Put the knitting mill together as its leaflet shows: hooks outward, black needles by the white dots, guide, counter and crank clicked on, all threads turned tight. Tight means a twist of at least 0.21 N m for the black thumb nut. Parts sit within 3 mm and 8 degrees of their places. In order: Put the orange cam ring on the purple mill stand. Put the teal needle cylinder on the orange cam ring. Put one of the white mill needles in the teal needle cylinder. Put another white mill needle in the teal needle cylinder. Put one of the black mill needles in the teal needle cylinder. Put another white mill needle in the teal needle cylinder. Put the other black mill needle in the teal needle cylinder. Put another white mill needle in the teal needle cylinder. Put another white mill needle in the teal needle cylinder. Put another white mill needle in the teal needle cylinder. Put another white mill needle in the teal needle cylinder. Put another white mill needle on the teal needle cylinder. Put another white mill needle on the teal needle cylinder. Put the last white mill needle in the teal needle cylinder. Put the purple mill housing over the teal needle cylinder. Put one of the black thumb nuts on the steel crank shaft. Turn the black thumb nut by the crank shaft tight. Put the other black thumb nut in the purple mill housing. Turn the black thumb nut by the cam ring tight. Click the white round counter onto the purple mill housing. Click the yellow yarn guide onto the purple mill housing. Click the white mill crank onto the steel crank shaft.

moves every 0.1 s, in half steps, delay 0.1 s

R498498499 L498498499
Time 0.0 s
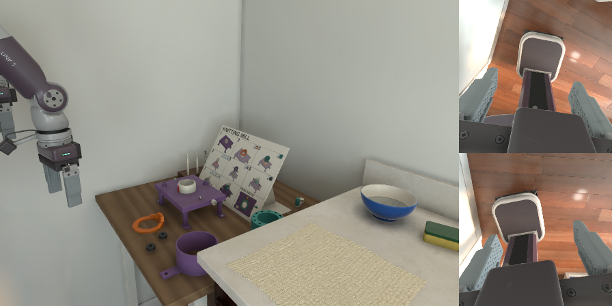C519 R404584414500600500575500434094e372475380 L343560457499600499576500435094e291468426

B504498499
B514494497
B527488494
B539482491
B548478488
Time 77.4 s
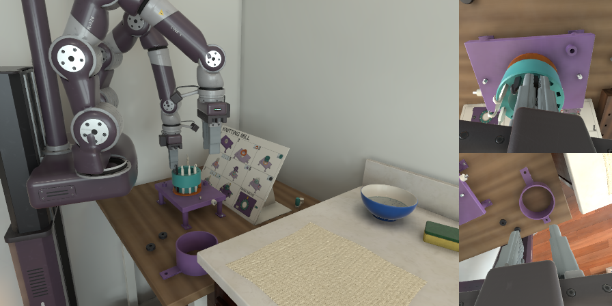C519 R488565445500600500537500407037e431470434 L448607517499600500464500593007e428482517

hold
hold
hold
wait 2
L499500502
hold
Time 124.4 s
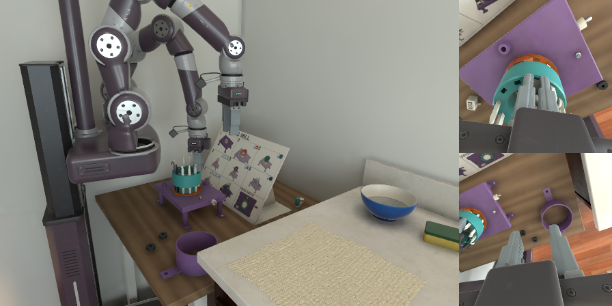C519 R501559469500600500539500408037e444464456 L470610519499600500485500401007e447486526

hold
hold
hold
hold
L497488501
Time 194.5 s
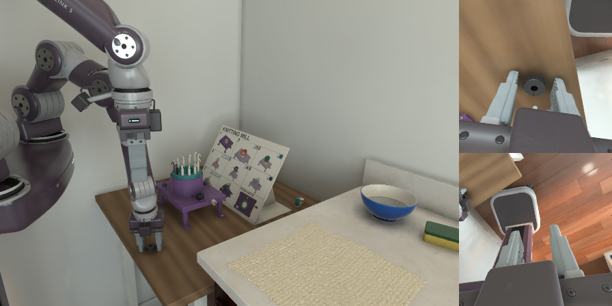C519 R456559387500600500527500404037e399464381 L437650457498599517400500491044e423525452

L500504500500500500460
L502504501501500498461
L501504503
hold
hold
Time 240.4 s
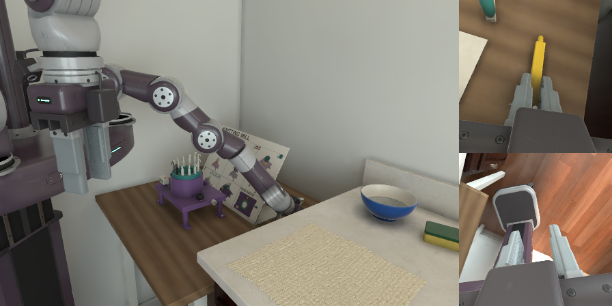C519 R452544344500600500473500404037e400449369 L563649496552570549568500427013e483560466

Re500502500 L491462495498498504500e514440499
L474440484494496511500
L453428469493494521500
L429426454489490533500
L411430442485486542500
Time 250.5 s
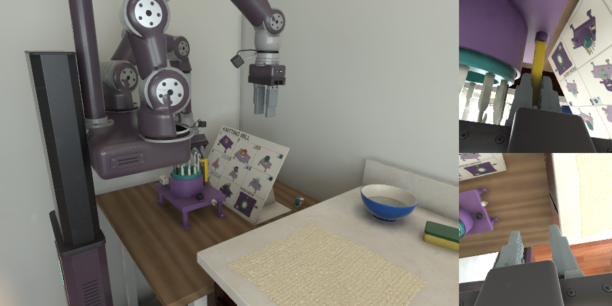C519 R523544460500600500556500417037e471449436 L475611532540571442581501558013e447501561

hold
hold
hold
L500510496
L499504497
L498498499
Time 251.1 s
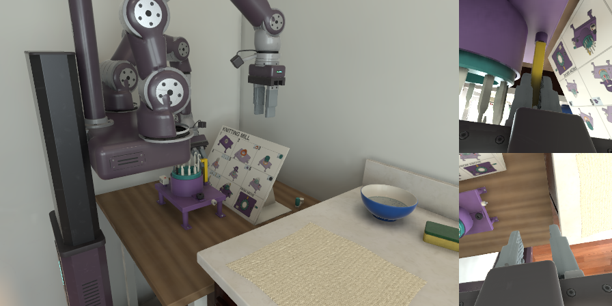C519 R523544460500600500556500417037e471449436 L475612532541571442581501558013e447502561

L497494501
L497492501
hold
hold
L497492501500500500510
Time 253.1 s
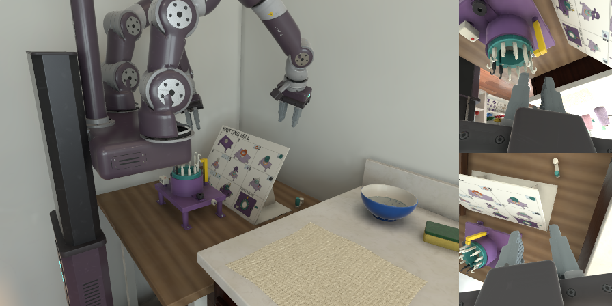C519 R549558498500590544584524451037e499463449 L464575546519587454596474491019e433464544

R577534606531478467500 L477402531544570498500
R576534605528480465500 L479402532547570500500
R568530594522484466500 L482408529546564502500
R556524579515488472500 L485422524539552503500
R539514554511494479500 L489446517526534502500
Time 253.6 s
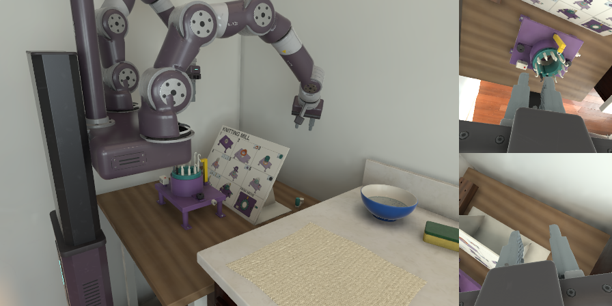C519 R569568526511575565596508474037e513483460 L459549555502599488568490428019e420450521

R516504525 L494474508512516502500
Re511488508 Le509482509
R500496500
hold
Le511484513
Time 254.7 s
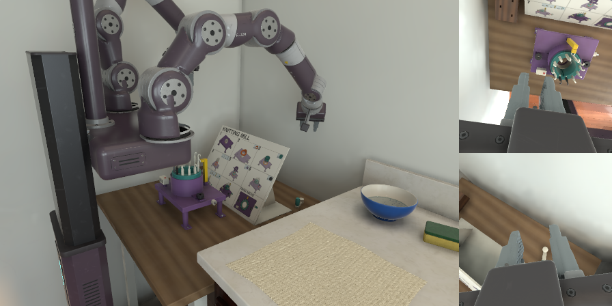C519 R574572533516571569597500477037e517489465 L458544557500600500556500417019e416449516

R498540499e502542501 L498540499e502542501
R499532497e500538500 L498534499e500540500
R499516497e498522499 L498518499e500526500
hold
hold
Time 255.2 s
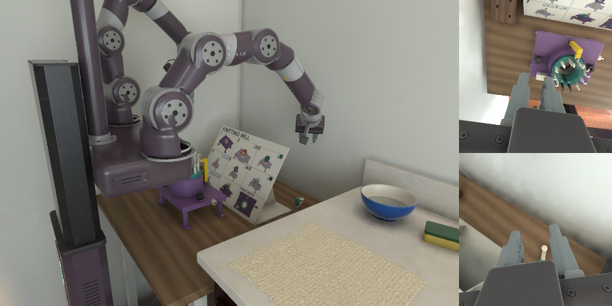C519 R574582533516571569597500477037e517499464 L458554557500600500556500417019e415459516

R496500498
hold
hold
R512508511502500496500
R533522527504498493500
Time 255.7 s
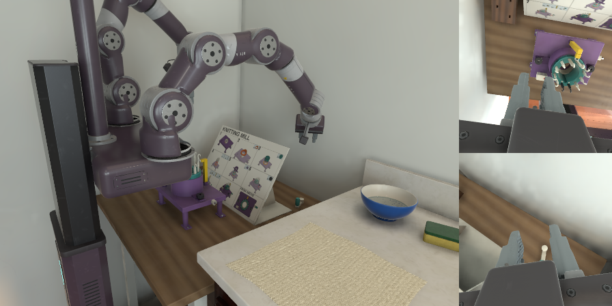C519 R574582533516571569597500477037e517499464 L458554557500600500556500417019e415459516

R542546531
R538572527504498497500
R520594513
R497606496499502502500 L497498496
R481610485498502504500
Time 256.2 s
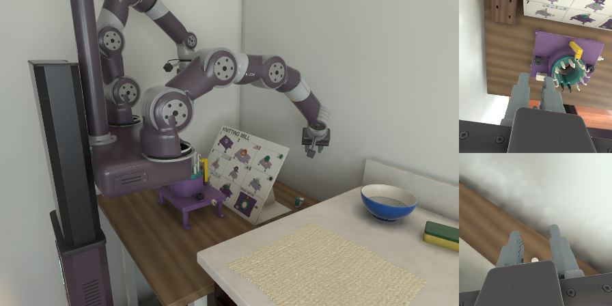C519 R583597540517569571598498479037e524517469 L458554557500600500556500417019e415459516

R474610482498502504500
R473612479
R473612479
R476602481
R480582483498502499500
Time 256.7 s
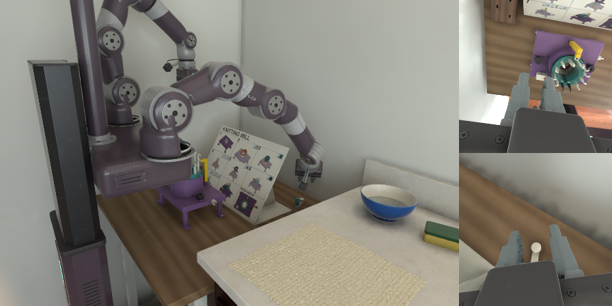C519 R577627536515570569598501478037e524539469 L458554557500600500556500417019e415459516

R486550488
R492520494
R496502498501500498500
hold
hold
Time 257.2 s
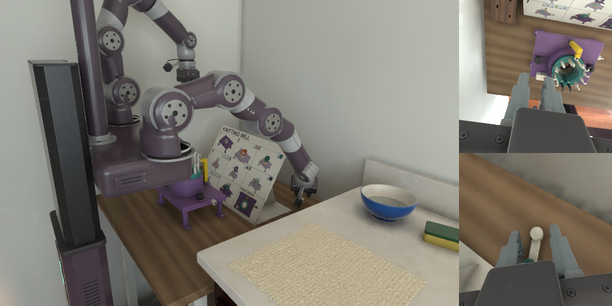C519 R574639533516571569597500477037e523549468 L458554557500600500556500417019e415459516

R501510503
R501520507
R501528514
R503528520500500500500
R502528522
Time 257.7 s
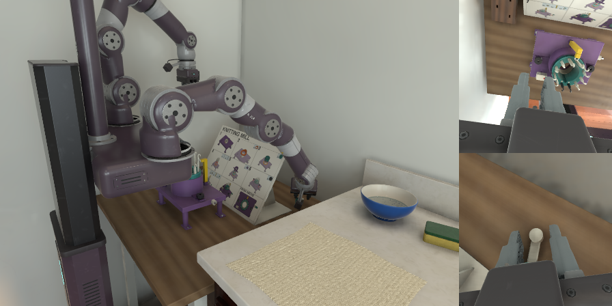C519 R574643535516571569597500478037e523554469 L458554557500600500556500417019e415459516

R503520520
R501514514
R500506509
R498504504
hold
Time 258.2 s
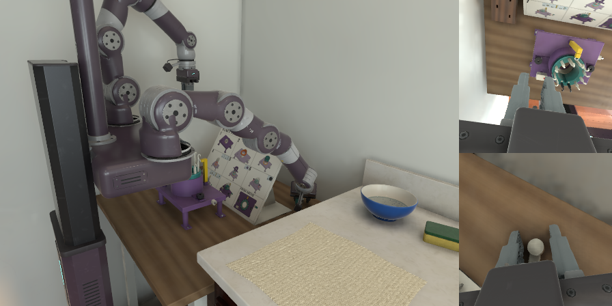C519 R575648539516571569597500478037e522562471 L458554557500600500556500417019e415459516

hold
hold
R498504504500500500464
hold
hold
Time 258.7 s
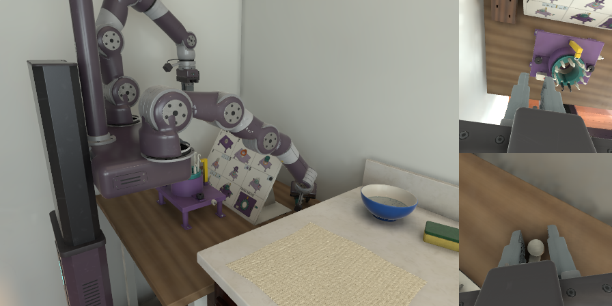C519 R576648540516571569597500478019e522562471 L458554557500600500556500417019e415459516

hold
hold
hold
R496484495499500502500
R493464487500504504500
R494440465501514516500e517408493 Le500502500
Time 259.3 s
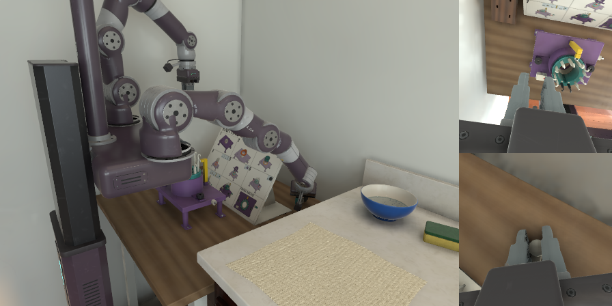C519 R575646540516571569597501477019e522561471 L458554557500600500556500417019e415459516

R489432435502526530500e524388481 Le500504500
R483430408504538543500
R479438390506548553500
R476444383508554558500
R469446382507556560500
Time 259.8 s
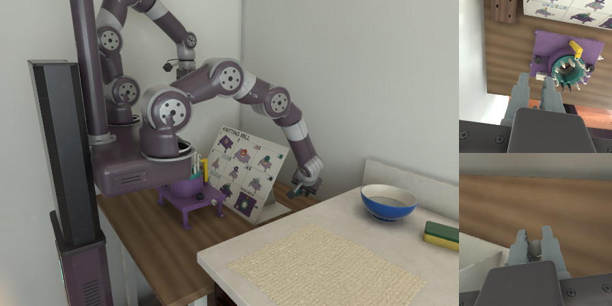C519 R572630518514573567578534447019e526534463 L458554557500600500556500417019e415460516

R455454388509558561500
R438464395510558562500
R416476406511558560500
R400486420510556557500
R386498438512552558500
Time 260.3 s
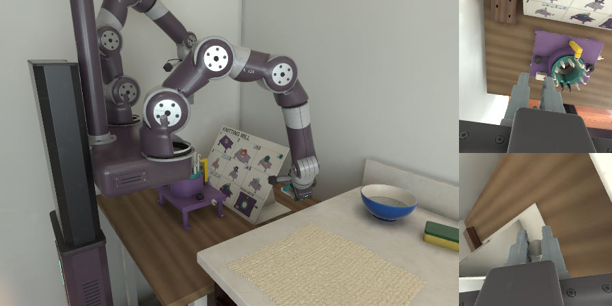C519 R556621490510573567513566426019e526514447 L458554557500600500556500417019e415460516

R379508455512550558500
R373520479510544557500
R371528500509536557500
R371536518507526556500e507544526 Le500502500
R371538530504520552500e505556541
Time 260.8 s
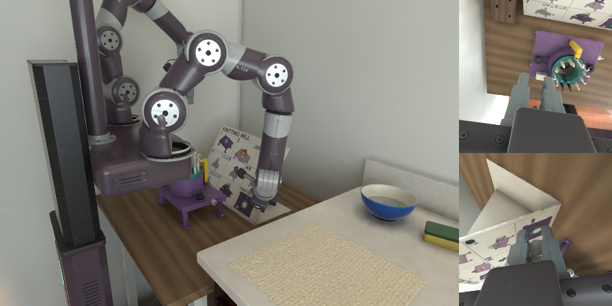C519 R523625484500570571449562440019e523514441 L458554557500600500556500417019e415460516

R378538535502514548500
R387534535499508545500
R411524532498504533500
R441512526500502518500
R469504515500500509500
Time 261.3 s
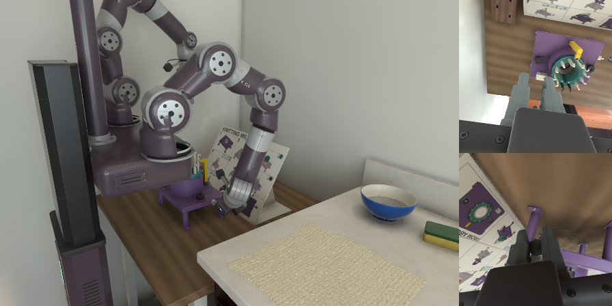C519 R495635493481567572424537446019e522528456 L458554557500600500556500417019e415460516

Re490502506
Le503496504
hold
hold
hold
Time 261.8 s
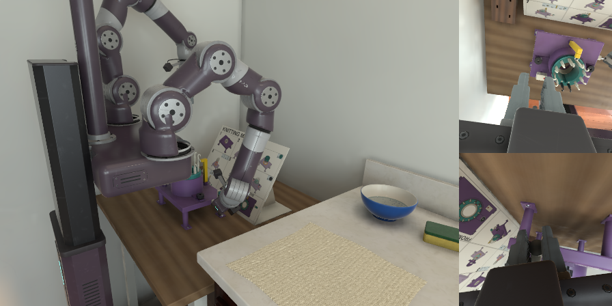C519 R493635494479566572423535446019e520529459 L458554557500600500556500417019e415460516

hold
R497498501
hold
hold
hold
R497500501e489502499
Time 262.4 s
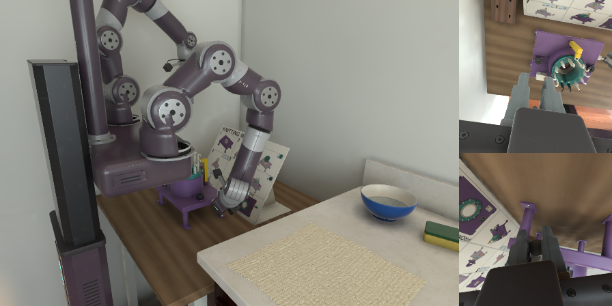C519 R493635494479566572423535446019e519529459 L458554557500600500556500417019e415460516

R495502502e485502499
R491502504501500498500e479502500 Le501498503
R488502505e477502501
R490500506e480502503
R495500506e486500504
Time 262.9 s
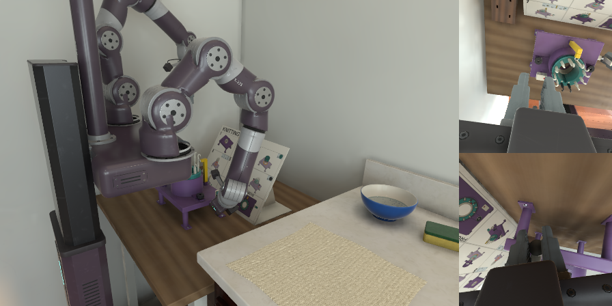C519 R491636496480566572424536446019e515530459 L458554557500600500556500417019e415460516

R495500504 Le501498503
R497500501500500500500
hold
hold
R496500503
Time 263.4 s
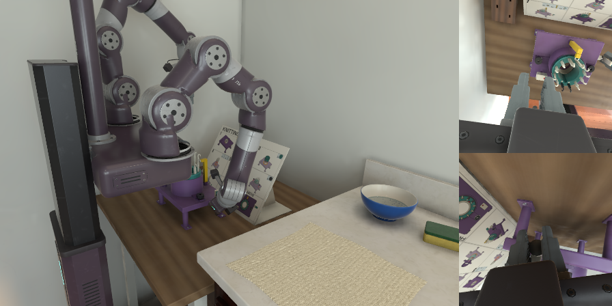C519 R491636496480566573423535446019e513530460 L458554557500600500556500417019e415460516

R494500508e483498507
R492502511e477500508
R490504515e474502511 Le502498501
R489504517e476504512
R488506519
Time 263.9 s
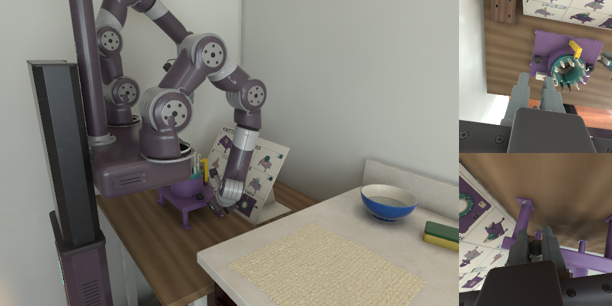C519 R490635498480566573423536447019e510529461 L458554556500600500556500417019e415460516

R489506517
hold
hold
hold
R494502508
R496500503
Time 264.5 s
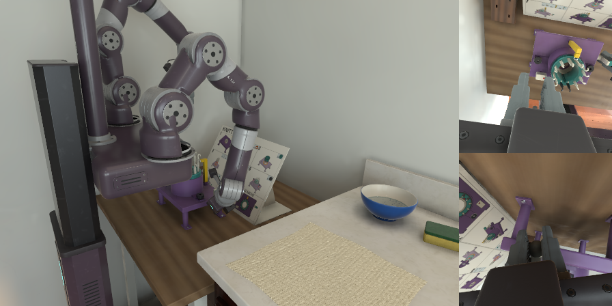C519 R489636499480566573423535447019e508529462 L458554556500600500556500417019e415460516

R499498497
R501496494
R501496494
hold
hold
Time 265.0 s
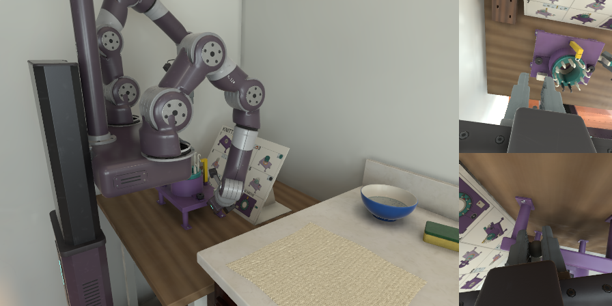C519 R489636499480566573423535446019e509529461 L458554558500600500556500417019e415460516

R501496494500500500510
R501496494500500500508
R501494494
hold
R501494494
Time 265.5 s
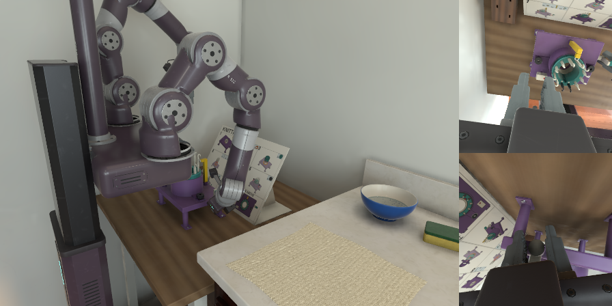C519 R489635498480566573423535447027e509529460 L458554557500600500556500417019e415460516

R503486486
R506478476
R508472468
R508466463
R509460462
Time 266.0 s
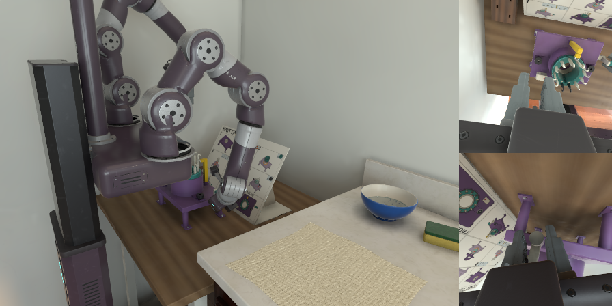C519 R491631493480566573423535447027e511525454 L458554557500600500556500417019e415460516

R510446460
R511430458
R509424462
R505430469
R502450479
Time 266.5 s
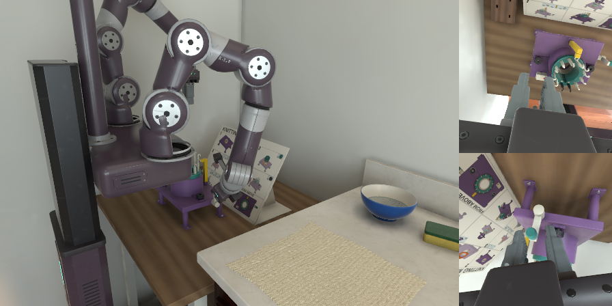C519 R494615482480566573423536447027e512508441 L458554557500600500556500417019e415460516

R500476491
hold
hold
hold
hold
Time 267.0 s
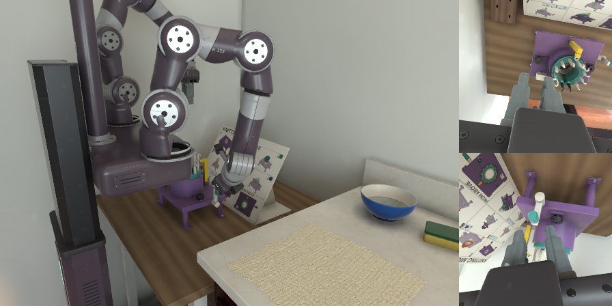C519 R495609479480566572423535446027e511502437 L458554557500600500556500417019e415460516

hold
hold
hold
hold
hold
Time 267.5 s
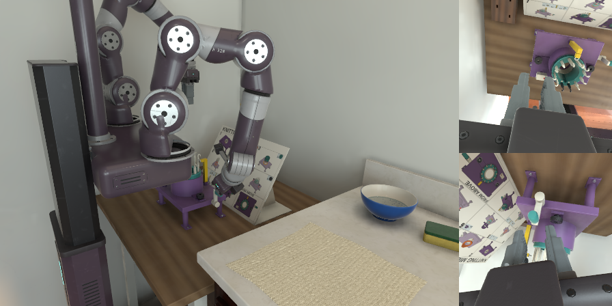C519 R495609479480566573423535446027e511502437 L458554557500600500556500417019e415460516

hold
hold
hold
hold
hold
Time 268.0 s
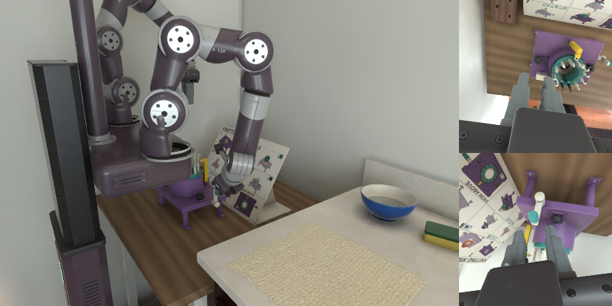C519 R495609479480566573423535446027e511502438 L458554557500600500556500417019e415460516

done
